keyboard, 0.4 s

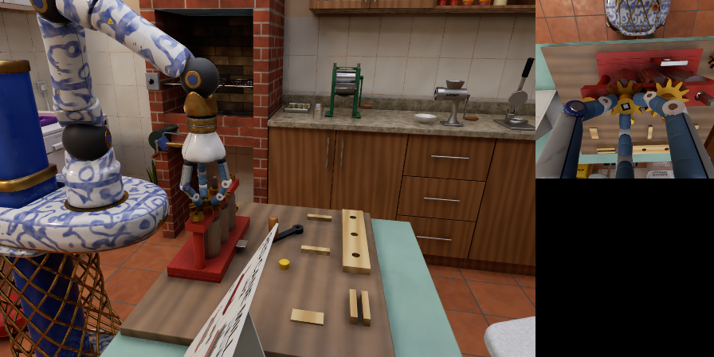R -130 312 711, 0 100 1, 68 0 73, 24, tips 0 -20 146, 20 11 146, -15 9 146. Base. Camera 496, 0 35 94, 100 -1 0

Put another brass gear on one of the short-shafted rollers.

> d1 r36 w17 e2 z11 thumb 0 -7 0 index 5 4 0 middle -8 4 0
